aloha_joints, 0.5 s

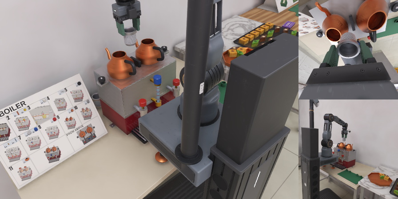R joints -9 -3 109 -1 74 12, 410 53 1175, 0 -1 -100, -5 -100 1, 58. Torso joints 544. Base. Camera -422 564 1604, 63 -45 -63, -61 -79 -5
[-0.158, -0.050, 1.902, -0.015, 1.292, 0.214, 0.62, 0.544, 0.000, 0.000, 0.000]

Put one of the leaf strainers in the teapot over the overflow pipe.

[-0.300, 0.018, 1.896, -0.006, 1.226, 0.219, 0.51, 0.544, 0.000, 0.000, 0.000]
